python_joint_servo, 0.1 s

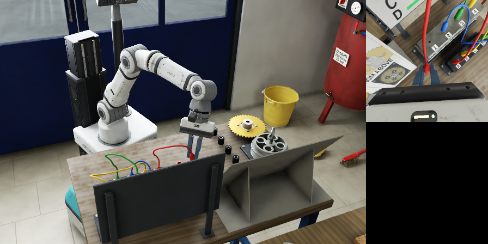R joints -1 26 66 -23 76 62, 686 -72 161, 22 -37 -90, -84 -53 2, 15. Torso joints 301. Base. Camera 1393 -790 1030, -59 55 -59, 67 74 3
arm.servo_j([-0.019, 0.447, 1.153, -0.398, 1.334, 1.074])
arm.gripper.move(0.015)
torso.move(0.301)
base.move(0.000, 0.000, 0.000)

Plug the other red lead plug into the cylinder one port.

arm.servo_j([-0.013, 0.427, 1.240, -0.558, 1.195, 1.163])
arm.gripper.move(0.000)
